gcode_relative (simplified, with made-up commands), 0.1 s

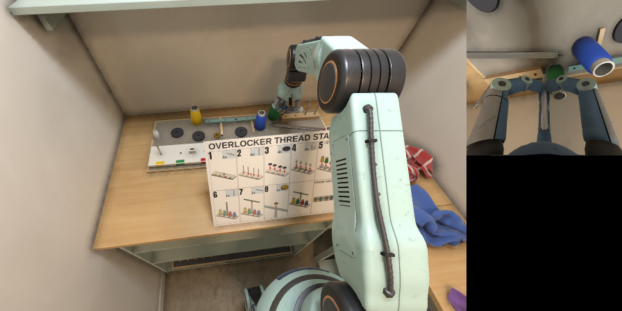R 680 -94 112, 18 -4 -98, 69 72 10, 3, tips 0 -9 132, 8 5 132, -8 4 131. Base. Camera 41 201 707, 58 -7 -81, -12 -99 0

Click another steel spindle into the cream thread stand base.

G91 G1 X-8.8 Y21.2 Z3.5 A-0.1 B0.4 C-0.3 S0.0
M100 (index) -0.7 -1.4 -1.6
